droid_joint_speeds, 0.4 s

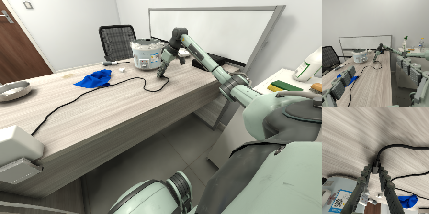R joints 53 52 -25 81 -115 91 170, 675 -420 31, 42 15 -90, -33 94 0, 23. L joints 46 39 -2 111 -68 74 -15, 516 123 316, 22 -97 -7, -96 -23 16, 116. Torso joints 214. Camera 137 -48 330, 61 -42 -67, -57 -82 0

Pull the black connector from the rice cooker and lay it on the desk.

[-0.04, -0.04, 0.04, 0.01, -0.06, 0.02, 0.01, 0.52, 0.00, 0.00, 0.00, 0.00, 0.00, 0.00, 0.00, 0.00, 0.001]
